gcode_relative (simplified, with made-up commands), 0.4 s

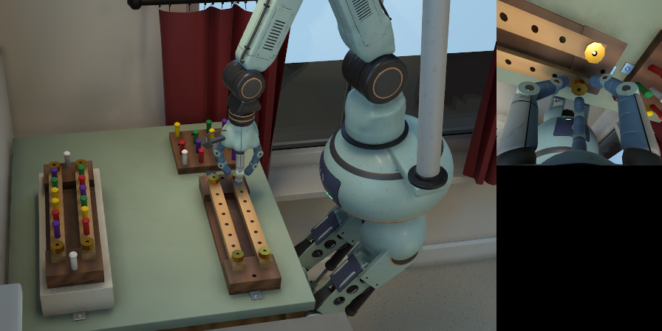R 300 64 73, 0 0 -100, -18 -98 0, 38, tips 0 -27 146, 23 13 147, -23 13 147. Base. Camera 659 1476 1155, -21 -78 -59, -97 22 5

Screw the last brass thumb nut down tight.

G91 G1 X0.0 Y-0.1 Z0.8 A-0.1 B0.0 C44.6 S37.7
